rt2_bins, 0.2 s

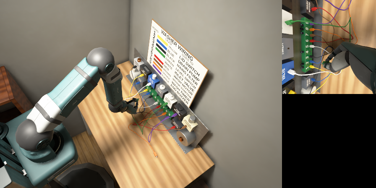R 599 47 137, 85 43 -30, -5 -50 -87, 0, tips 16 35 124, 16 56 125, 7 45 63. Base. Camera 110 -425 1134, 44 40 -80, 73 -68 7

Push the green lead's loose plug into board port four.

0 160 115 117 140 135 107 254 128 128 128 128 128 128 128 128 128 128 128 128
